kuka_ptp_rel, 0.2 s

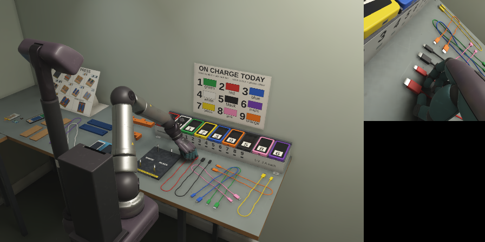R joints -34 47 -33 92 -16 53 110, 552 -15 819, 0 1 -100, 0 -100 -1, 5, tips 20 32 106, 18 62 108, 7 44 75, -10 40 66, -22 39 60. Torso joints 596. Base. Camera -628 -623 1802, 76 42 -49, 48 -88 0

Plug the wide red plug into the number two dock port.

PTP_REL {A1 0.04, A2 0.03, A3 0.00, A4 0.01, A5 0.00, A6 -0.07, A7 -0.01}
GRIP(0.4)
SET_thumb({thumb_x -0.3, thumb_y 3.1, thumb_z -0.2})
SET_index({index_x 0.5, index_y -4.6, index_z 0.2})
